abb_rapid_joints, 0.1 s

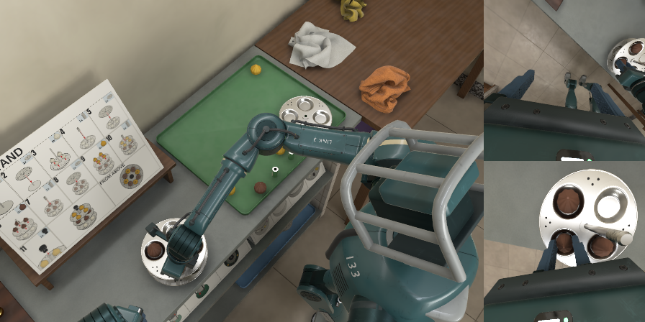R joints 93 -1 -110 73 84 -68 80, 523 57 91, 26 -1 -97, -5 -100 -1, 30. L joints 112 52 -97 86 103 -101 35, 495 308 303, 0 0 -100, 0 -100 0, 110. Torso joints 398. Base. Camera 232 401 1292, 15 -49 -86, -96 -28 -1
T_ROB_R: MoveAbsJ [93.2,-0.9,-110.3,72.5,84.3,-67.9,79.7], vmax, fine, tool0;
T_ROB_R: g_MoveTo 30.0;
T_ROB_L: MoveAbsJ [111.9,51.8,-96.8,86.4,102.9,-101.2,35.1], vmax, fine, tool0;
T_ROB_L: g_MoveTo 110.0;
Set_torso [397.9];
Set_base [0.0,0.0,0.0];

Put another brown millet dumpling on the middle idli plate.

T_ROB_R: MoveAbsJ [93.2,-0.9,-110.4,72.6,84.3,-68.0,79.8], vmax, fine, tool0;
T_ROB_R: g_MoveTo 44.0;
